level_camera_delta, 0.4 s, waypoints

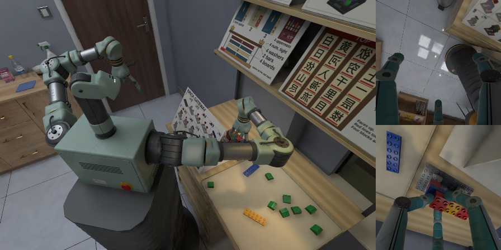R 217 840 734, -2 100 4, -44 -5 90, 27, tips 0 -18 144, 21 10 145, -20 10 146. L -392 608 938, 0 100 0, 98 0 -20, 142, tips 0 82 147, 71 -41 147, -71 -41 147. Base. Camera 944, -5 70 71, 100 8 0

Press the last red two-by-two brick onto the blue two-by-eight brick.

R500513500500500500485t500515493i468489480m532489480 L500500500500500500500 B500500500
